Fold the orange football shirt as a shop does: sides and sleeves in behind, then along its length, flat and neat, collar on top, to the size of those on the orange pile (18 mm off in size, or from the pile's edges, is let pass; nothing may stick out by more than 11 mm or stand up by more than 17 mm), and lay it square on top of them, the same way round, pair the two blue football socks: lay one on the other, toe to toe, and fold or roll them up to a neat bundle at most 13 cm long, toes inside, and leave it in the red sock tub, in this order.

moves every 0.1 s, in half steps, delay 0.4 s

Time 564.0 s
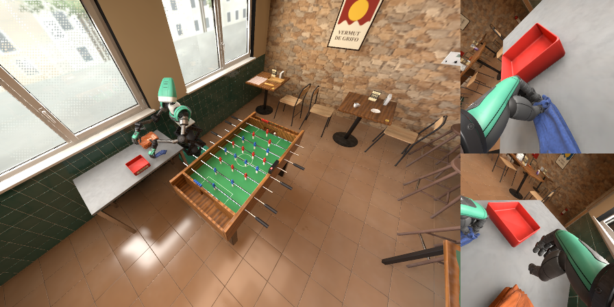C548 R196822594495599484470483406026t515526624i521567625m504568625r488568621l472570609e216808703 L236856566498600498564503577000t515462625i521447626m503450626r487453622l473451610e339808586

L513472515496510506500i497528486
L515472517494512508500
L519472519492512508500
L521474519492514508500
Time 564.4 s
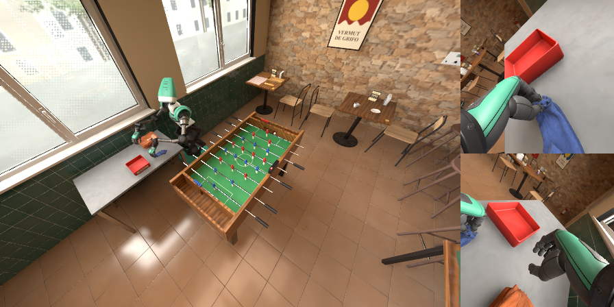C548 R196822594495599484470483406026t515526624i521567625m504568625r488568621l472570609e216808703 L237851568496600495567506574000t516461625i521446627m503450626r487453622l473451610e343806585

L523476519494516508500
L523480521493516510500
L523484521495516510500
L523486519496516508500
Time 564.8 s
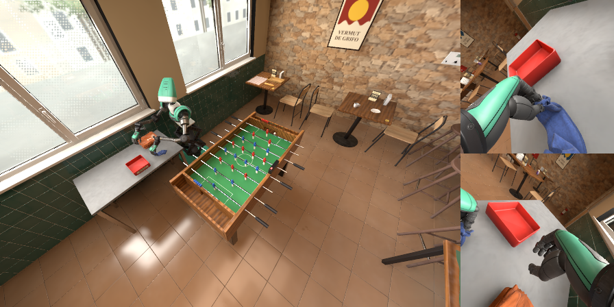C548 R196822594495599484470483406026t515526624i521567625m504568625r488568621l472570609e216808703 L241845571490599490573514567000t516461625i522445627m503451626r487453622l473451610e350804584

L523488517496514508500
L521492517496512506500
L517494515496512506500
L513494513498510504500
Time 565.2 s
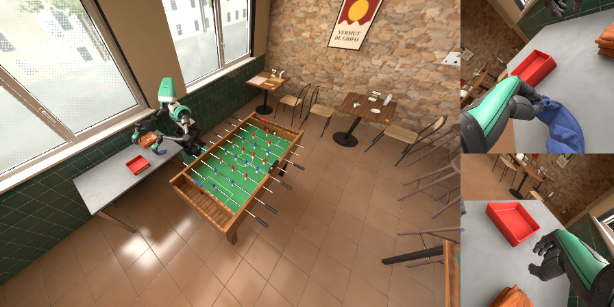C548 R196822594495599484470483406026t515526624i521567625m504568625r488568621l472570609e216808703 L245841575482598487579522557000t517460625i522445627m503451626r487453622l473451610e360800584

L510496507
hold
hold
hold
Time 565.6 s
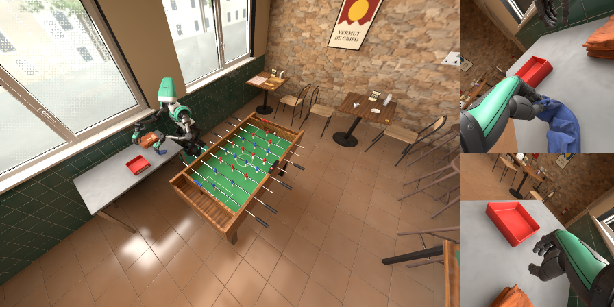C548 R196822594495599484470483406026t515526624i521567625m504568625r488568621l472570609e216808703 L249840578477596486583527549000t517460625i522445627m503451626r487453622l473451610e366797584

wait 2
Rt500496501i500505501m500497498r500499500
Rt499486502i498517502m501485487r501489494l501496499
Rt499472501i496529501m501476469r501477479l504480490
Rt500468498i495530498m501481462r502473459l507469471 L500500500
Rt501474497i496522496m501491468r503484457l506474456
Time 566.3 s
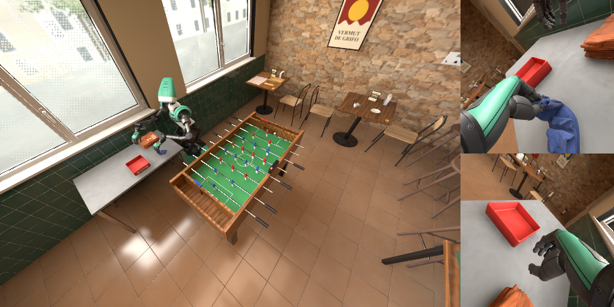C548 R196822594495599484470483406026t515526624i521567625m504568625r488568621l472570609e216808703 L250840579477596486583527549000t517460625i522445627m503451626r487453622l473451610e367797584

Rm501498482r502495467l503489461
Rm501500489r500502487l500500479
Rm500500493r500500497l500501495
Rt500506502i500498501r499500497l500501498
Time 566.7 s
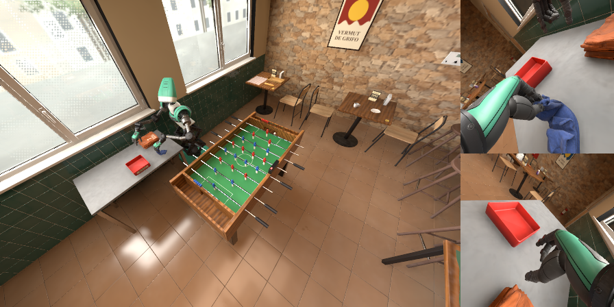C548 R196822594495599484470483406058t515498625i517599626m505544590r490541591l478543591e216808703 L250840579477596486583527549000t517460625i522445627m503451626r487453622l473451610e367797584

R506500508t500512501i500492501 L494502494502498498500
R511500515500498500500i500489501r500500497 L487504487504494494500
R515500521498498500500t500511500i500488501 L479504483507490490500
R519502525498496500500t500510500i500487500 L475506481509488486500e452512494
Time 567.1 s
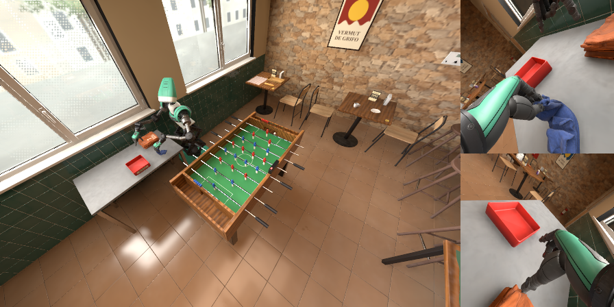C548 R196822594495599484470483406071t515488623i515605624m506544575r490540569l479539561e216808703 L250840579477596486583527549000t517460625i522445627m503451626r487453622l473451610e367797584

R525504527498496502500t500513500i500487500 L473508479511486485500e446510493
R531504530498496502500t500513500i500489500 L473510477511484485500
R534504532498496500500t500511500i500488500 L473512477513484483500
R538504534496496500500t500510500i500488500 L475514479513484481500
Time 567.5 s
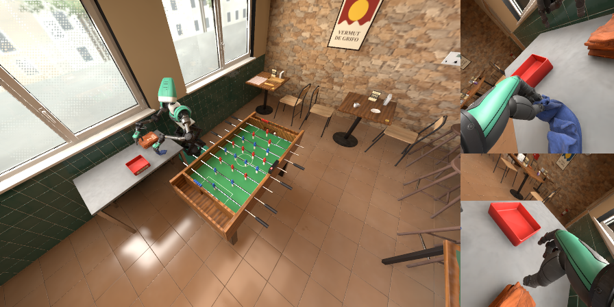C548 R199822598495598483471482406051t516502624i515592625m506543574r490540566l479539560e216811708 L247841576483598489582521554000t517460625i522445627m503451626r487453622l473451610e360799583

R544508534496494500500t500509500i500488500 L477516481513484483500
R548512534498494500500t500509500i500495500 L479520483511486487500
R556514533498494500500t500503500i500496500 L483526481511488489500
R564516531496492502500t500503500 L483530481511490489500
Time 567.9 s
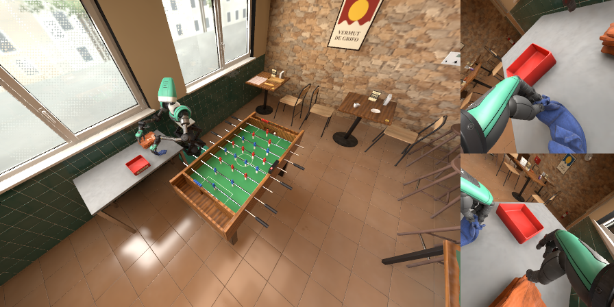C548 R205823604495598481474480405029t515516625i515577625m506543574r490540566l479539560e218814715 L241844571496600497576505564000t517460625i522445627m503451626r487453622l473451610e347802583

R569520526496492502500t500504499i500493499 L487528483513490489500
R565522519496492500500t499501500i499499500 L489522487511488489500
R543512512t500505499i500495499 L492514494506492492500
R518504505t500499500i500502500
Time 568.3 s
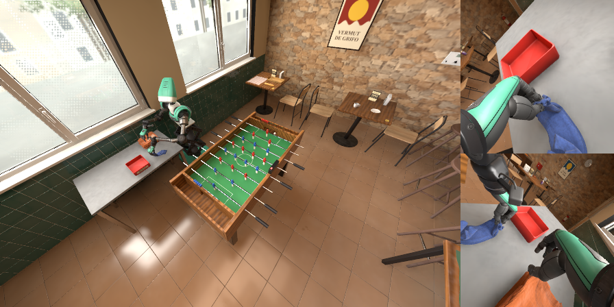C548 R216825611495597478479477405017t515524625i516569626m506543574r490540566l479539560e221818724 L237849568506600507570491571000t517460625i522445627m503451626r487453622l473451610e337803584

Ri500501500
Rt500498500
hold
hold
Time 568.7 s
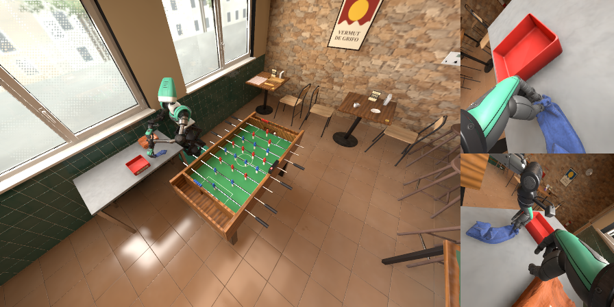C548 R228828615496597475483474405011t515528624i515565625m506543574r490540566l479539560e224821728 L236853566512598514564481575000t516460625i522445627m503451626r487453622l473451610e332804585

R524508501498498500500 L500500498502498498500
R552516499496494502500 L500502498504496498500
R567518491496494502500
R571518484496494502500
R569518475496494500500 L500498500
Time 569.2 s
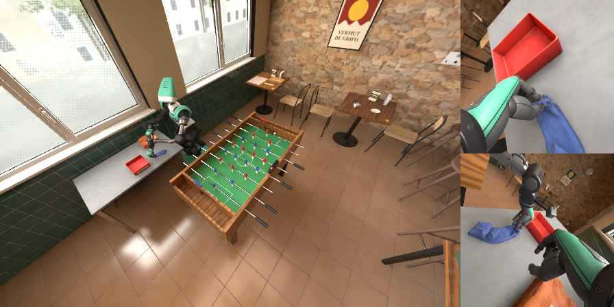C548 R228829615496597475483474405014t515526624i516567625m506543574r490540566l479539560e225821728 L236853566512598514564481575000t516460625i522445627m503451626r487453622l473451610e332804585

R566518469496494500500
R556518463
R548518460498496500500 L500500500500500498500
R542518460
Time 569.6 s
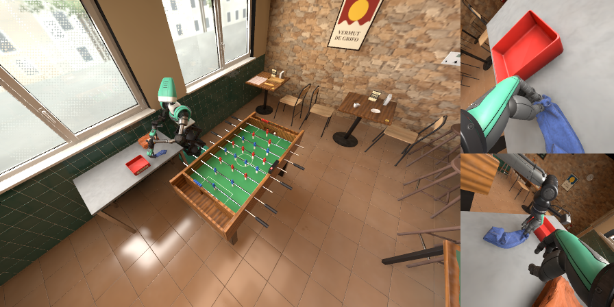C548 R242833613496596472488471405014t515526624i516567625m506543574r490540566l479539560e231826726 L236853566513598516563480575000t516460625i522445627m503451626r487453622l473451610e331804585

R536518460
R534518462
R532518466
R528516469
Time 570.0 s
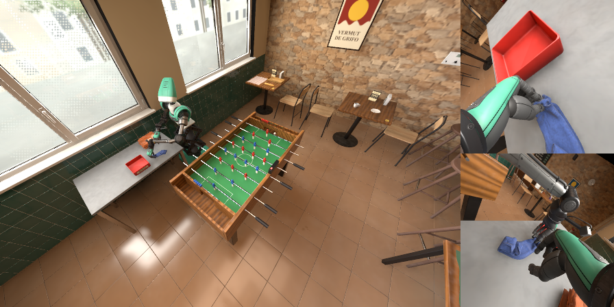C548 R254837605497595470491470405014t515526624i516567625m506543574r490540566l479539560e237828718 L236853566513598516562479575000t516460625i522445627m503451626r487453622l473451610e331804585

R523514471
R521512475
R517510481
R510506491
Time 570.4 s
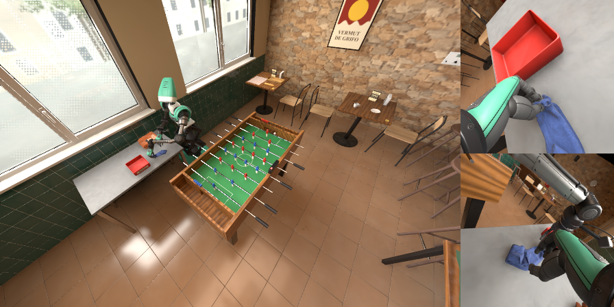C548 R261841597497595470491470405014t515526624i516567625m506543574r490540566l479539560e242829711 L236853566513598516562479575000t516460625i522445627m503451626r487453622l473451610e331804585

hold
hold
hold
R504504498504500500500
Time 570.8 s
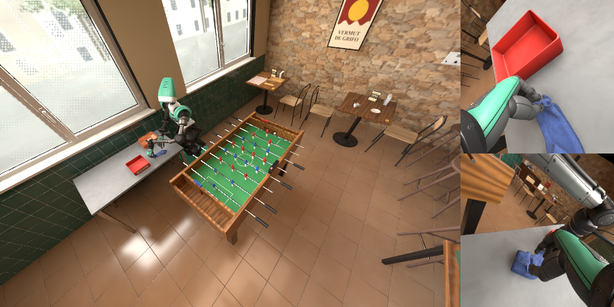C548 R265843592497595470491470405014t515526624i516567625m506543574r490540566l479539560e245829707 L236853566513598516562479575000t516460625i522445627m503451626r487453622l473451610e331804585

R510510495508500500500t500507499i500493499m500500499r500500499l500500499
R514516493512500499500t500501500i500499500m501500500r499500500l500499500
R516518493514500499500t500506499i500495499r500500499
R514516495512500499500t501514496i502487496m500500498r500500497l501500498
R512512495510500499500t500501500i500499500m500500501r501500500l501500500
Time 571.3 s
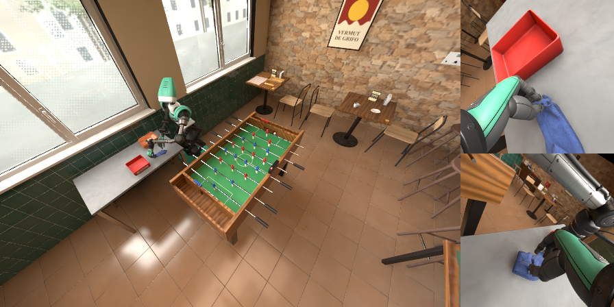C548 R266844591497596472491471405014t515526624i516567625m506543574r490540566l479539560e246829706 L236853566513598516562479575000t516460625i522445627m503451626r487453622l473451610e331804585

R508508498t500505499i500495499m500500499r500500499l500501499
R504502500502500500500t499491503i498509503m500500502r500500502l500500502
Rl500500501
R500498500
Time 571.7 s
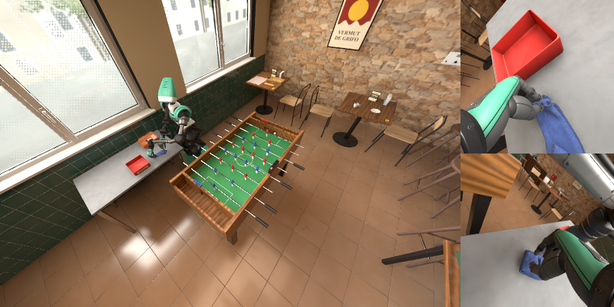C548 R269848590498598480490480402000t516537622i517556623m506543573r490540564l479539558e248828701 L236853566513598516562479575000t516460625i522445627m503451626r487453622l473451610e331804585

hold
hold
hold
R500500498
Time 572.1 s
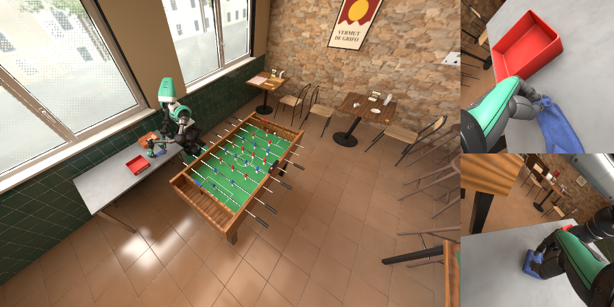C548 R270849590498598482490482402006t515531624i515562625m507543574r490540566l479539559e248828701 L236853566513598516562479575000t516460625i522445627m503451626r487453622l473451610e331804585

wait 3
R498502500
R496506502
R494510502
R494512500
R494514500
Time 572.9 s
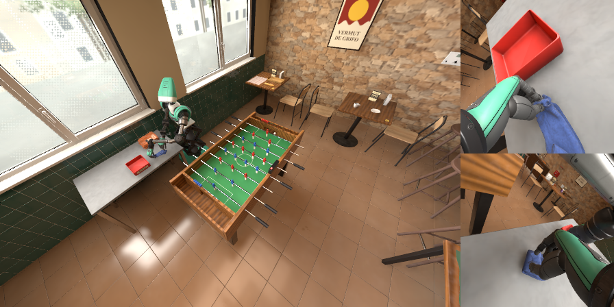C548 R270849590498598482490482402010t515529625i515564626m507543575r490540566l479539560e248828701 L236853566513598516562479575000t516460625i522445627m503451626r487453622l473451610e331804585

R494514502502502500500
R494510502
R496506500500500500500
R498504500
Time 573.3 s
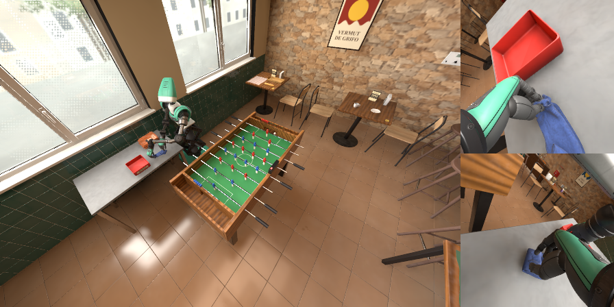C548 R269851590498598482490482402010t515529625i515564626m507543575r490540566l479539560e248828702 L236853566513598516562479575000t516460625i522445627m503451626r487453622l473451610e331804585

hold
hold
R500504500
R498508500e492500500
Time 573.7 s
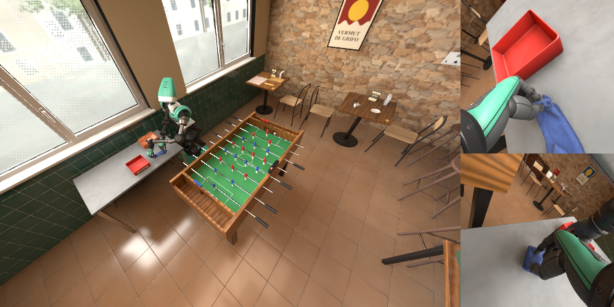C548 R268853590498599483490483402010t515529625i515564626m507543575r490540566l479539560e248829702 L236853566513598516562479575000t516460625i522445627m503451626r487453622l473451610e331804585

R498510500
R498508500
hold
hold
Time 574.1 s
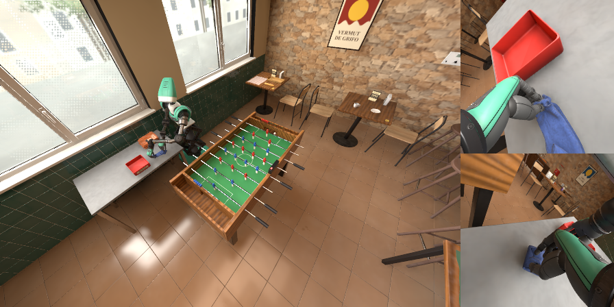C548 R267854590498598483490483402010t515529625i515564626m507543575r490540566l479539560e247829702 L236853566513598516562479575000t516460625i522445627m503451626r487453622l473451610e331804585

hold
Rt500502500i500498500
Rt500506500i501494500
Rt500506500i501494500
Rt500506500i501493500
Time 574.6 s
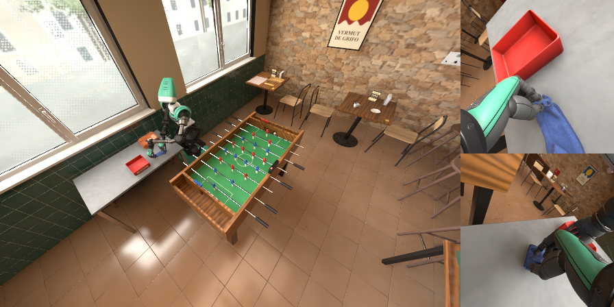C548 R267855590498599483490483402010t515529625i515564626m507543575r490540566l479539560e247829702 L236853566513598516562479575000t516460625i522445627m503451626r487453622l473451610e331804585

Rt500506500i500494500
Rt500505500i500494500
Rt500506500i501493499
Rt500506499i501493498
Rt500507499i501493498
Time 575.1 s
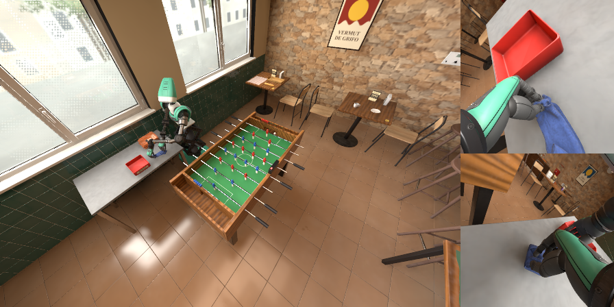C548 R267855590498599483490483402000t515535625i516557626m506543575r490540566l479539560e247829702 L236853566513598516562479575000t516460625i522445627m503451626r487453622l473451610e331804585

Rt500507499i501497499
Rt502519493i504481493m500500498r500500499l500500499
Rt504534483i507466482m500500497r500500497l500500497
Rt506543474i510458472m500500497l501500497
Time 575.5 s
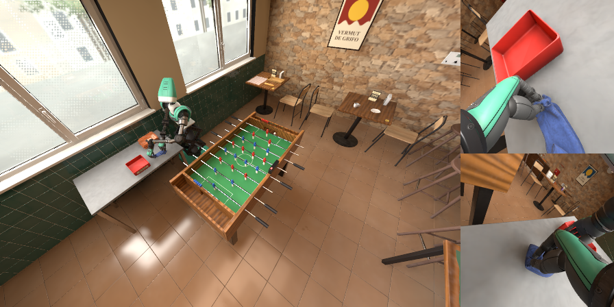C548 R267855590498599483490483402000t515539625i516554626m506543575r490540566l479539560e247829702 L236853566513598516562479575000t516460625i522445627m503451626r487453622l473451610e331804585

Rm500500497r500500497
Rm500500497r500500497l501501497
Rm500500497
Rm500500497r500500497
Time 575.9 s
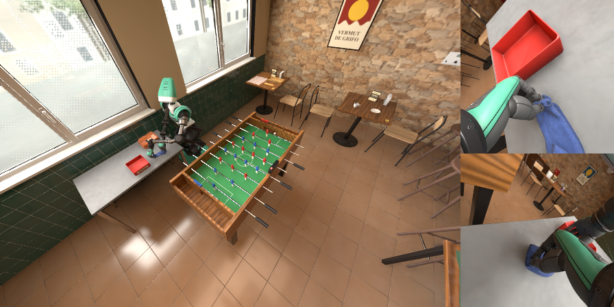C548 R267855590498599483490483402000t515540625i516553626m506543572r490540564l479539557e247829702 L236853566513598516562479575000t516460625i522445627m503451626r487453622l473451610e331804585

Rm500500497r500500497l500500498
Rm500500497l500500498
Rm500500497r500501497l500500498
Rm500500497l500501498
Rm500501498
Rm500501498r499501499
Rl500501499
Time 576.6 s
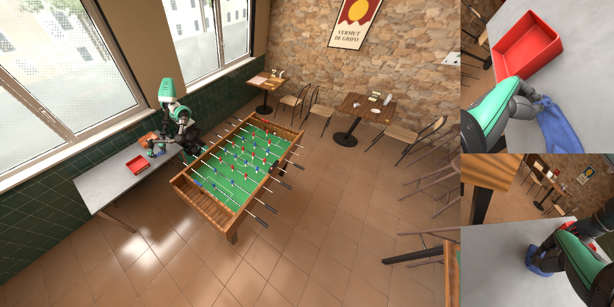C548 R267855590498598483490483402000t515541625i516554626m506544565r491540558l479540552e247829702 L236853566513598516562479575000t516460625i522445627m503451626r487453622l473451610e331804585

Rm500501499r499502499
hold
R500498500
R498494500
R498488500500500498500
R496486500
R496486500
R496488502
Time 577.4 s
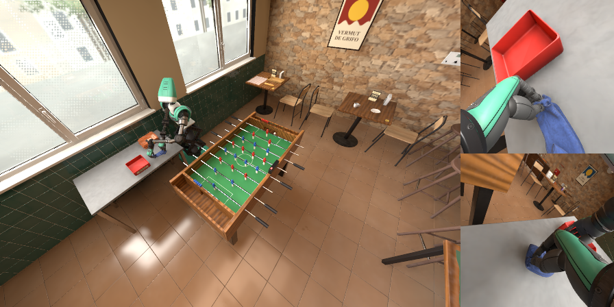C548 R267855590498599483490483402000t515541625i516554626m506545563r490543556l478542551e247829702 L236853566513598516562479575000t516460625i522445627m503451626r487453622l473451610e331804585

R498492502
hold
hold
hold
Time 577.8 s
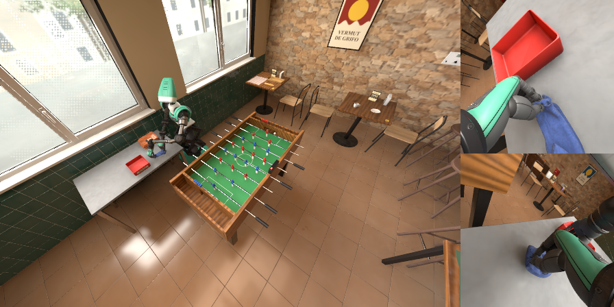C548 R266852590499599483490483402000t515541625i516554626m506545563r490543556l478542551e246828702 L236853566513598516562479575000t516460625i522445627m503451626r487453622l473451610e331804585

hold
hold
hold
hold
hold
hold
Ri510457472
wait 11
R502502500498498500500
R504506498
R506510500
R506508500500500502500
R504506500
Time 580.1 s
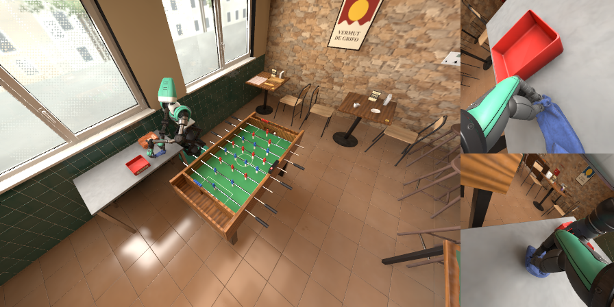C548 R266852590499598483490483402000t515541625i516554626m506545563r490543556l478542551e246828702 L236853566513598516562479575000t516460625i522445627m503451626r487453622l473451610e331804585

hold
hold
hold
Rt505538478i509461476m500500501r500500501l500500501
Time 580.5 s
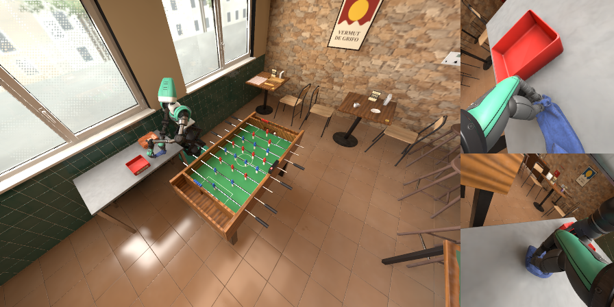C548 R267853590498598482491482402000t515541625i516554626m506545563r490543556l478542551e247829702 L236853566513598516562479575000t516460625i522445627m503451626r487453622l473451610e331804585

Rt502520490i504478489m500499505r500498503
Rt500498498i500501498m500498510r500498505l501498505
Rt500490499i499510499m500500508r500498508l501498508
Rt499489500i498511499m500500506r500499507
Rt499489501i498511500l500499504
Rt500496501i499504501r500500502
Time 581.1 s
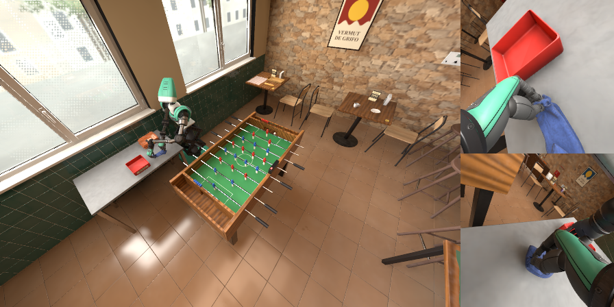C548 R267854590498598482491482402000t516540624i517554626m506544567r490541559l478541552e247829702 L236853566513598516562479575000t516460625i522445627m503451626r487453622l473451610e331804585

Rt501500500i500500501m500499501
hold
Rt500501500
hold
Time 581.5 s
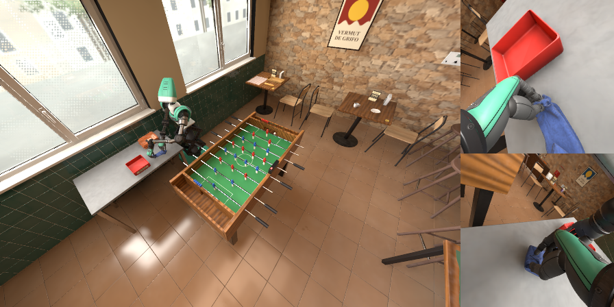C548 R267854590498598482491482402011t514528624i515565625m507544573r490540565l479539559e247829702 L236853566513598516562479575000t516460625i522445627m503451626r487453622l473451610e331804585

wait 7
R500496500502500498500
R500494498506500498500
R500494498506502500500
R502496498504502500500
hold
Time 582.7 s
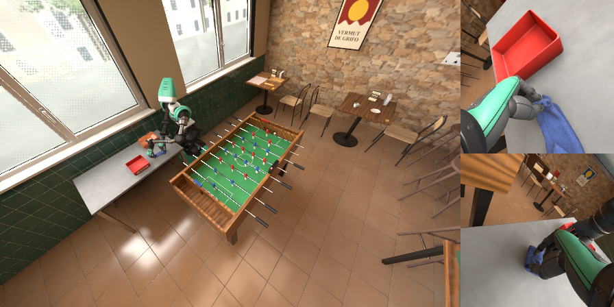C548 R267854590498598482491482402009t515530624i515564626m507543574r490540566l478539559e246829702 L236853566513598516562479575000t516460625i522445627m503451626r487453622l473451610e331804585

R500498500502500498500
hold
R500498500500500500500
Rt500503500i500496500
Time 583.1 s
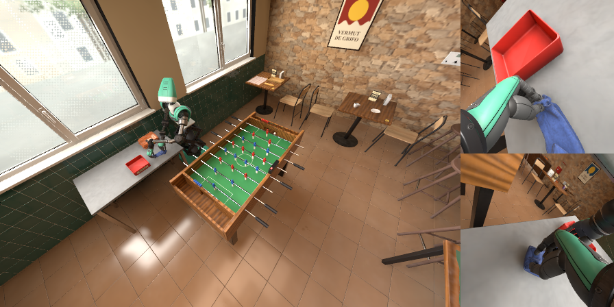C548 R268853589498599486490486402008t515530624i515564626m507543574r490540566l478539559e247828700 L236853566513598516562479575000t516460625i522445627m503451626r487453622l473451610e331804585

Rt500505500i501494500
Rt500505500i501493500
Rt500505500i501493500
Rt500505500i501494500
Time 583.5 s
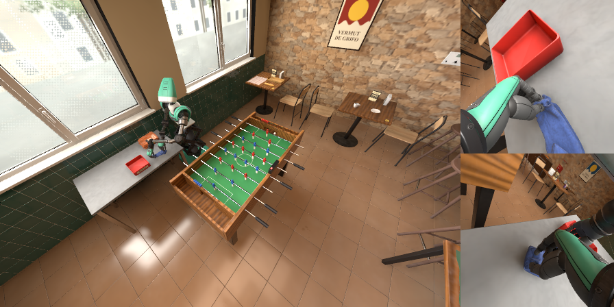C548 R268853590499599486490486401008t515530624i515564626m507543574r490540566l478539559e247828700 L236853566513598516562479575000t516460625i522445627m503451626r487453622l473451610e331804585

Rt500505500i501494499
Rt500505500
Rt500505500i501494499
Rt500507500i500495499
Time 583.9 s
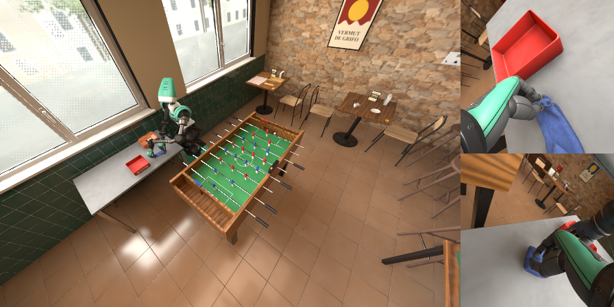C548 R268853590499599486490486401000t515536625i516556626m507543574r490540566l478539559e247828700 L236853566513598516562479575000t516460625i522445627m503451626r487453622l473451610e331804585

Rt500507499
Rt500508499
Rt501511496i501491497
Rt504526488i505476489m500500497r500501498l501501498
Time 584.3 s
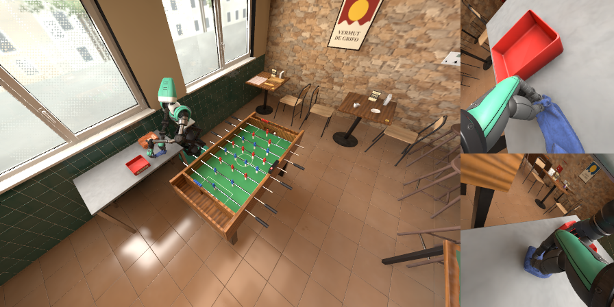C548 R268853590499599486490486401000t515539625i517552626m507543574r490540566l478539559e247828700 L236853566513598516562479575000t516460625i522445627m503451626r487453622l473451610e331804585

Rt506542478i509461476r500500497
Rt507545475i509459472m500500497l501500497
Rm500500497r500500497l500500498
R498496500m500500497r500500497l500500498
